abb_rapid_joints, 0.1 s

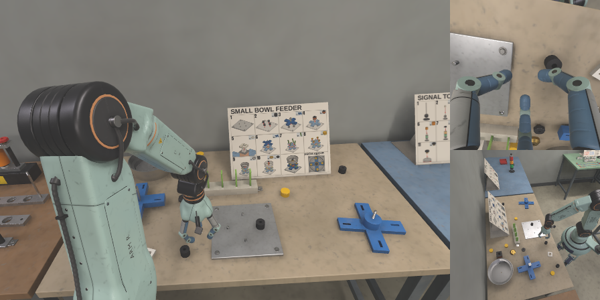R joints 40 0 133 11 38 -92, 233 -206 70, 0 -2 -100, 71 70 -1, 45, tips 0 -30 146, 27 15 146, -27 16 146. Torso joints 160. Base. Camera -303 -66 718, 77 -34 -54, -44 -90 -5
MoveAbsJ [39.9,0.0,133.3,10.8,37.9,-92.5], vmax, fine, tool0;
g_MoveTo 45.3;
Set_thumb [0.0,-30.5,146.0];
Set_index [26.6,15.1,146.3];
Set_middle [-26.6,15.6,146.1];
Set_torso [160.3];
Set_base [0.0,0.0,0.0];

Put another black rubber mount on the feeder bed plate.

MoveAbsJ [33.8,-2.9,136.5,10.9,37.2,-86.5], vmax, fine, tool0;
g_MoveTo 45.5;
Set_thumb [0.0,-30.3,146.0];
Set_index [27.0,15.7,146.3];
Set_middle [-27.2,15.3,146.2];
